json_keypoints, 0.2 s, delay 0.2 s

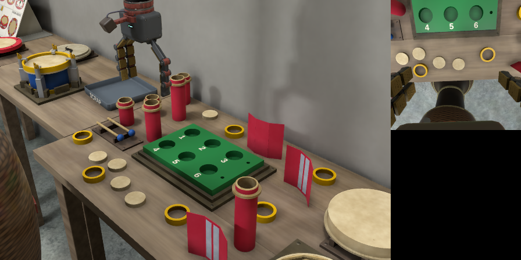R 507 9 296, 0 0 -100, 14 -99 0, 132. Base. Camera 73 -871 732, 47 73 -50, 83 -55 -2
{"arm": {"points": [506.8, 9.4, 416.2, 496.3, 84.1, 295.9, 518.3, -66.3, 296.6]}, "base": [0.0, 0.0, 0.000]}

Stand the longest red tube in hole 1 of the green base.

{"arm": {"points": [511.7, 10.5, 414.3, 500.8, 85.1, 293.9, 522.8, -65.3, 294.8]}, "base": [42.8, 13.2, 0.000]}
